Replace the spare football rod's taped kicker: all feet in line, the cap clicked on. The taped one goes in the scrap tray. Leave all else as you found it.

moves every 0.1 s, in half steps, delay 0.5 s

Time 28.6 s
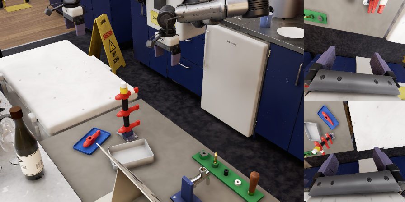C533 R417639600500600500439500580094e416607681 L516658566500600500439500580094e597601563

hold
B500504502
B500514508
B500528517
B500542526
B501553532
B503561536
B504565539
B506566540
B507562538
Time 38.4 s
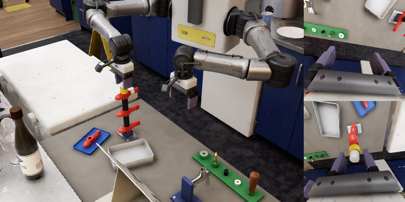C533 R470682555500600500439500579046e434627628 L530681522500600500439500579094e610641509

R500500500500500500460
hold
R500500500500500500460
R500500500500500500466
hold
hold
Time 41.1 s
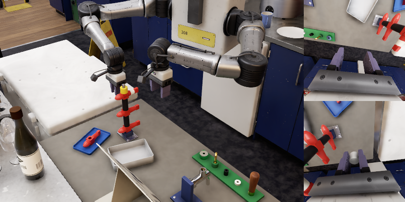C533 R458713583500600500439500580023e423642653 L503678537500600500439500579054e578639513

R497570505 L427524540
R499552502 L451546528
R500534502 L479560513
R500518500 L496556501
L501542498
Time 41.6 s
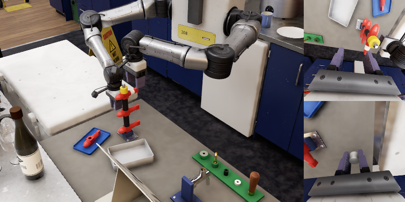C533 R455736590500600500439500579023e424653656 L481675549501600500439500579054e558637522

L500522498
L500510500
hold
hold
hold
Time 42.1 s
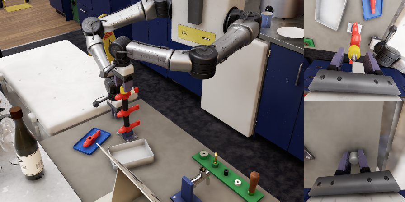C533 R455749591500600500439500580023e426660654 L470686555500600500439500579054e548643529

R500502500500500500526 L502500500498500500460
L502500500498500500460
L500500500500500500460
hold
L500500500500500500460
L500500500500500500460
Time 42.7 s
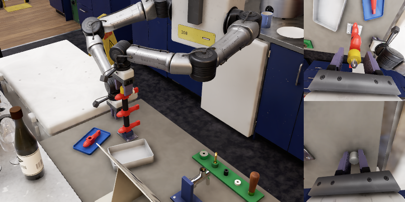C533 R455749591500600500439500580023e426660654 L470689555500600500439500579054e548645529

L500500500500500500466
hold
R500488500 L500488500
R500466500 L500468500
R493446489500498500500 L500444500e500466498
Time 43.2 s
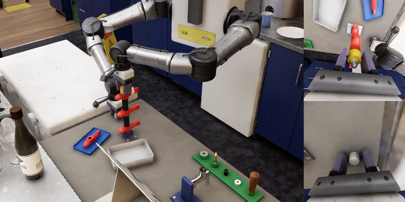C533 R455749591500600500439500580047e426660654 L470689555500600500439500579033e548645529

R485436473500494500500 L500428500e500454498
R473444447500486500500 L519432491
R461466423500480500500 L551458480
R455484408502474500500 L575500470
R452492403500472500500 L581540468
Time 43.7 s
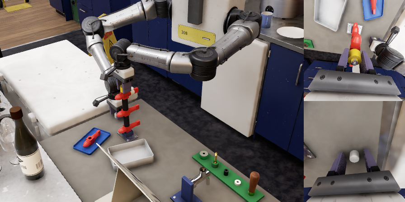C533 R455746591500600499439500580049e425658655 L470686555500600500439500579031e548644529

R450492403500474500500 L573570472
R448494405500474500500 L565586478
R454492410500476500500 L557594480e558544476
R461494423500480502500 L551598480
R467496442499484502500 L547598482
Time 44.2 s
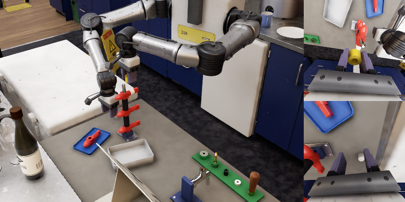C533 R447735576500600500429500571049e426653647 L479674552499600500439500579031e555637523

R478498460498488500500 L548598484
R487500479500494500500 L548598484
L547598482
R497502497 L547598480
L547600482e544542502
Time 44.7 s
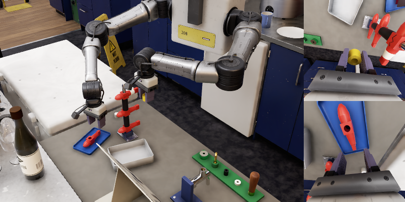C533 R436733553501600500416500554049e435655628 L495696546500600500439500579031e571649516

R500500500 L542598486e536536504
L532592488e525538508
L519584491
L509568496
L502550500
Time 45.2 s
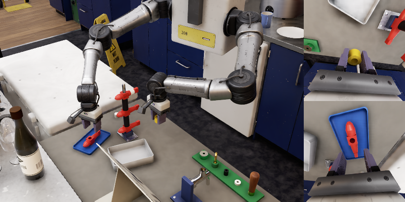C533 R432733547500600500413500549049e439657623 L507721541500600500439500579031e584662515

R500500500 L500532500
L500518500
hold
hold
hold
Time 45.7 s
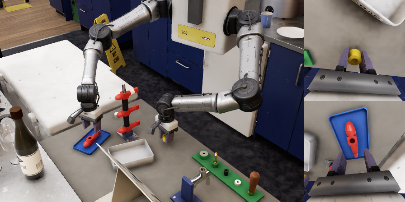C533 R432733547500600500413500549049e440657623 L515744539500600500439500579031e589672517

L500500500500500500523
hold
hold
hold
hold
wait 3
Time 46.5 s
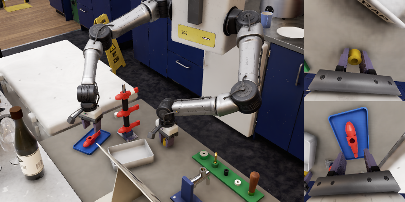C533 R432733547500600500413500549049e440657623 L515748539500600500439500579031e589675518

R496508491500498500500 L500490500
R489520478 L500468500
R487538470500498500500 L496440501
R489550472 L491418504e494458485
R492552483 L479406513e482452486
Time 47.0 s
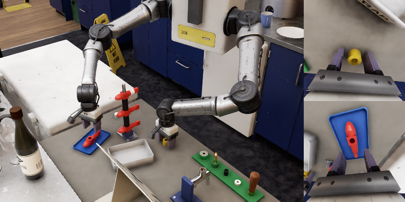C533 R432733547500600500413500549049e440657623 L515749539500600500439500579054e589675518

R496540493 L466402523e469454491
R498524499 L458402529e462456495
R498510500 L456404529
L456404529
L456404529
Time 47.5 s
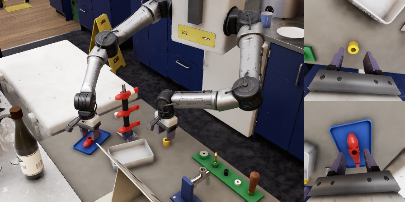C533 R430741541501600500412500548049e447662616 L514735540500600500439500579054e589669516

L456404529
L456404529
L453406528
L449408527e447442517
L440412525e438442525
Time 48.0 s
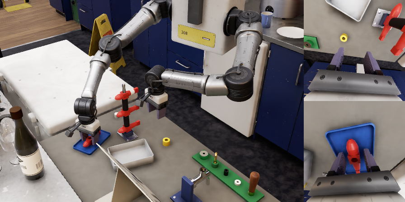C533 R430745541500600500412500548049e452667613 L503710547500600500439500579054e579658515

L431418521
L421440513
L410470503
L423512498
L454552497
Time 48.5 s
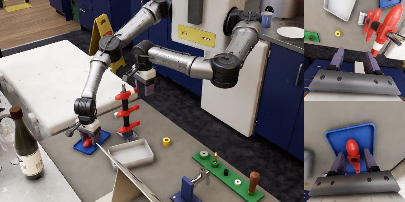C533 R430745541500600500412500548049e451667613 L491686553500600500439500579054e566646518

L485576497
L500576498
L502560500
L500542500
L500526500
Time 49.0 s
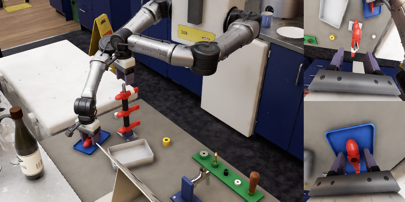C533 R429745541500600500412500548049e452667613 L471678555500600500439500579054e549638528

hold
hold
hold
R500500500500500500460 L500500500500500500460
R500500500500500500460 L500500500500500500460
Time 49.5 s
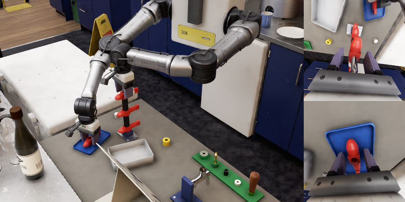C533 R430745541500600500412500548049e452667613 L470693555500600500439500579054e548647529

R500500500500500500460 L500500500500500500460
L500500500500500500460
R500500500500500500460 L500500500500500500460
L500500500500500500467
hold
hold
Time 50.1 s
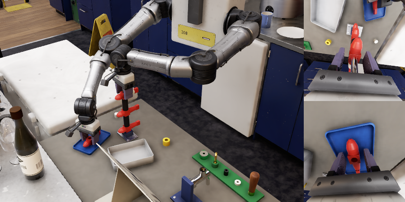C533 R430745541500600500412500548045e452667613 L470694555500600500439500579046e548648529

L500496500
L500478500
L500454500e501466496
L500432500
R500496500 L500418498
R500478500 L501414494
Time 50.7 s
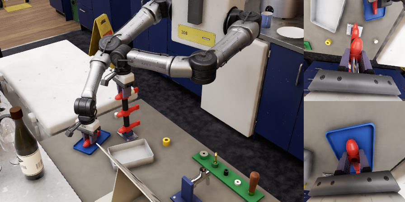C533 R429745541500600500412500548026e452667613 L470694555500600500439500579026e548648529

R502454501 L502420483500502500500
R505424503500502500500 L502464450
R510406508500504500500 L504516421500504500500
R520396516500510498500e451424536 L506564414500506500500
R527394520500514498500 L507586426500506500500
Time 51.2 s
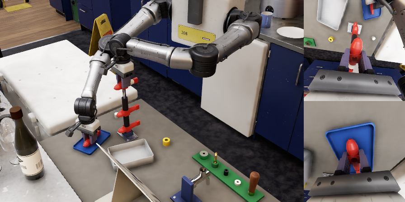C533 R430745541500600500412500548026e451667613 L470679555500600500439500579026e548640529

R530394524502516500500 L506598439500506500500
R530396524502516500500 L503602446500506500500
R532394523501516498500 L504604450498506500500e510548500
R530392524500516498500 L502604450498506500500e505546505
R532394523500516500500 L502604450498506500500e500544508
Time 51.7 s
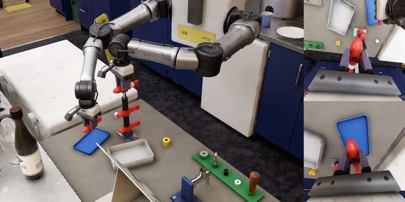C533 R433723543500600499415500552026e441654620 L472679540500600500442500582026e551638526

R536396522502516500500 L503602452500506500500
R548402519501518498500 L503602454500506500500
R562408518500520498500 L504602458500506500500
R578426514500518500500 L503600468
R587446510502516500500 L501594479
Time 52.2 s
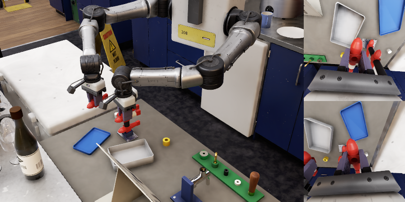C533 R440696550500600499423500563026e433636629 L473706526500600500447500585026e554651525

R587468504502512500500e516468482 L500580492
R578486500500512500500 L500564498
R555504499 L498544500
R533514500 L498528500
R514510499 L500514500
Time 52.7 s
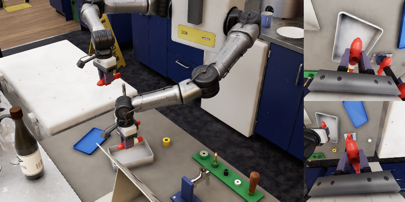C533 R455674554500600500433500575026e432623633 L474732516500600500450500587026e552664531

R504504499500500498500
hold
hold
hold
L500500500500500500528
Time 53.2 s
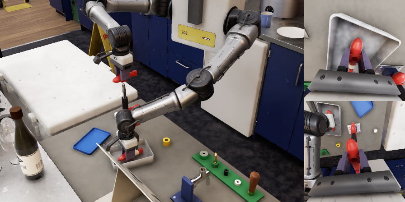C533 R470673555500600500439500579026e435619629 L474745515500600500450500587026e548672538

hold
hold
hold
hold
hold
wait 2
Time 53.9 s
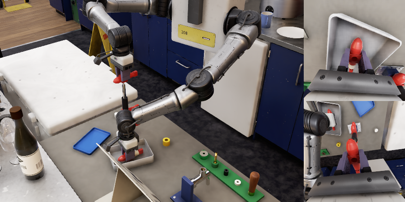C533 R470673555500600500439500579026e435619629 L474745515500600500450500587026e548672538

R500502500 L500496500
R502512500 L500480500
R502524500 L500460500
R502530500 L509438504e529464458
R500534500 L524430513e547460446
R500544500 L552450527500496500500e572474439
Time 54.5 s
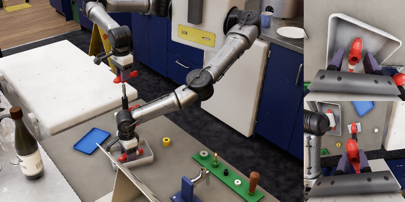C533 R470673555500600500439500579026e435619629 L474745515500600500450500587054e548673538

R500554500 L576482543500494500500e585490442
R500558502 L591506552501492498500e589504452
R500556502 L591512554502492500500e585510461
R500542500500502502500 L589512553502492500500e581512470
R500528500 L591514552502492500500e576510475
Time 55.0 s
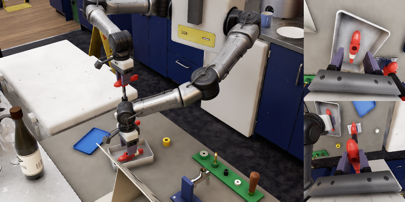C533 R470679555500600500439500579026e435622628 L475734516500600500450500587054e553666530

R500512500500500500500 L589514553501494498500
L584514552502494500500
L572510544500494500500
L562508534500494500500
L545506526
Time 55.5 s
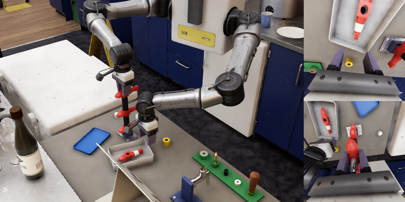C533 R470692555500600500439500579026e435629627 L496733528499600499445500583054e575666519

L529504518
L514502509
hold
hold
L498500500500498500500
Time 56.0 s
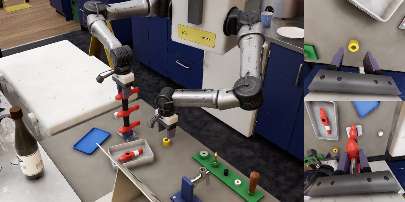C533 R470694555500600500439500579026e435630627 L516735540499600499440500580054e591669516

hold
hold
hold
R500502500500500500523
hold
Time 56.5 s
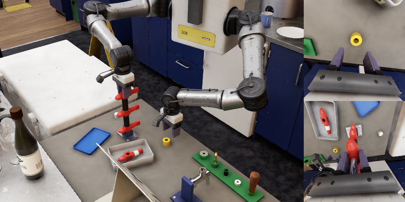C533 R470694555500600500439500579026e435630627 L520736543500600500440500580054e594670515

hold
hold
hold
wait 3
R500486500 L495508495
R500464500 L482522486501500498500
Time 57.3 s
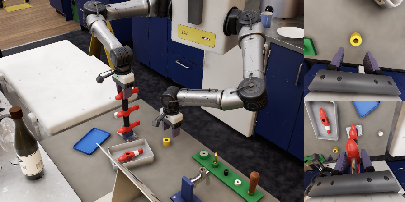C533 R470694555500600500439500579040e435630627 L520736543500600500439500580054e594670515

R500434500 L473538482
R498410500 L473550484e474514510
R505414519 L485550489e482516511
R513444552 L494538493
R514494577 L500524500
R506542583e470512557
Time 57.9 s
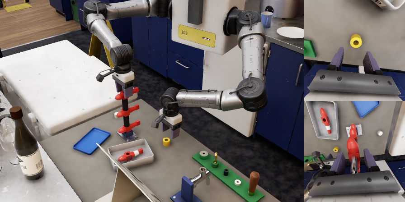C533 R470691555500600500439500579049e435629627 L518738542500600500439500579054e593671516

R496578575e471532552
R486596561e476542545
R482602552
R478604546
R476604545
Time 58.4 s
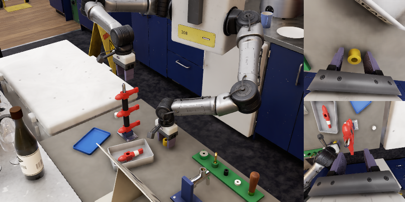C533 R472677566500600500439500579049e430621637 L515749539501600500439500580054e589675518

R475604543
R477604543
R477604543e494550528
R478596538e497544523
R479582534e499538521
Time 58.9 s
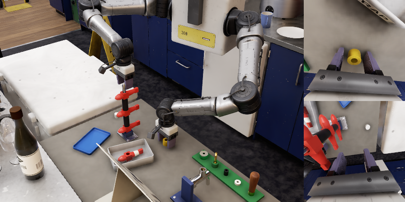C533 R469699579500600500439500579049e426631646 L515748539501600500439500580054e589675518

R484566528
R490546519
R494526510
R497510505
hold
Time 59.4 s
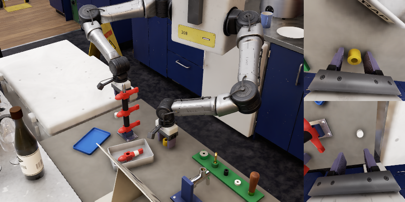C533 R462725590500600500439500579049e423645653 L515748539501600500439500579054e589675518

hold
hold
hold
L500500500500500500460
L500500500500500500460
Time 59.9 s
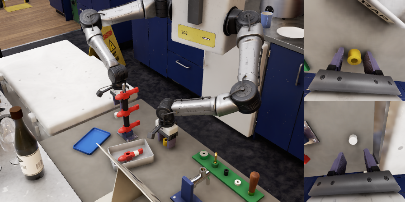C533 R460736595500600500439500579049e423650656 L515748539501600500439500580054e589675518

L500500500500500500460
hold
L500500500500500500460
L500500500500500500461
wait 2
R492508494500502500500 L500488500
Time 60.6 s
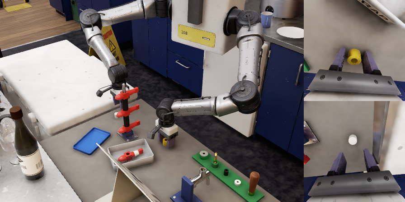C533 R460736595500600500439500579049e423650656 L515748539501600500439500580043e589675518

R480522484 L500468500
R474536479 L494438499
R477550483 L484414504
R485550489 L473398509
R493540496 L463396515e467448490
R498522499 L455396519
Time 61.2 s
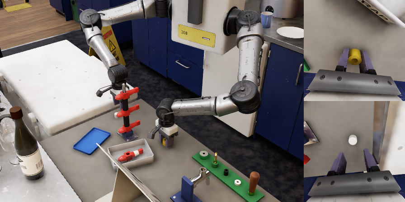C533 R459737594500600500439500580049e423651656 L515748539501600500439500580031e589674518

R500510500 L453398518
L453398518
L455398517
L453398518
L453398518e449442510
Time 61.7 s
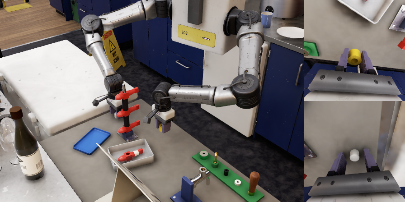C533 R455748591500600500440500580049e426657653 L509724541500600500439500580031e584662515

L451398518e451438512
L449398519
L442408522
L430418527
R498500500 L425446529
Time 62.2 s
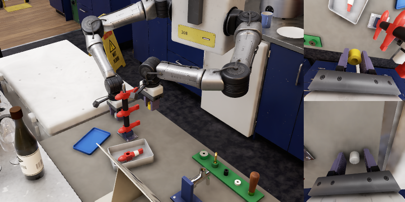C533 R455749591500600500440500580049e426657652 L498700545501600500439500580031e574653516

L425476529
L440504523
L463520515
L483520506
L494512501
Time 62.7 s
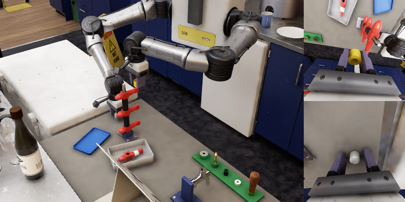C533 R455749591500600500440500580049e426658653 L484676550501600500439500580031e559638521

hold
hold
hold
L502500500
hold
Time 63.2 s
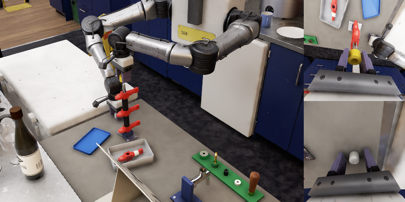C533 R455749591500600500440500580049e425658653 L470675555501600500439500580031e547638529

hold
hold
L500512500
L500524500
L500532500
L500532500
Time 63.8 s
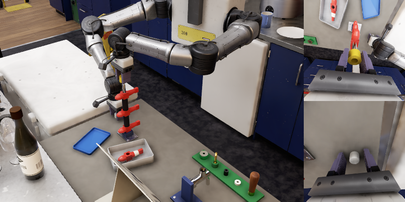C533 R455749591500600500440500580049e425658653 L470675555501600500439500580031e547638529

L500538498e500512500
L500542500
L500538500
L500528500
L500514500
hold
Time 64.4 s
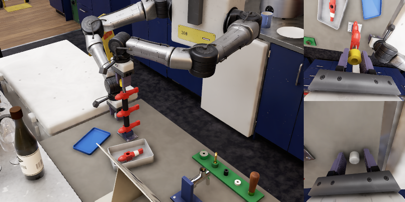C533 R455749591500600500440500580049e425658653 L470681555501600500439500580031e547641529

hold
hold
R500500500500500500460 L500500500500500500523
R500500500500500500460
R500500500500500500460
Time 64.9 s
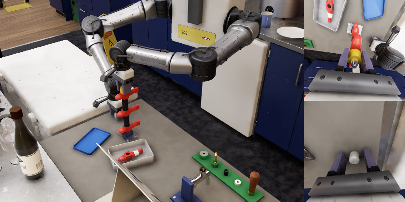C533 R455749591500600500440500580049e426657652 L470689555501600500439500580031e548645529

hold
R500500500500500500460
R500500500500500500463
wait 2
R500496500 L500498500
R500480500 L500480500
R501458498 L502454500
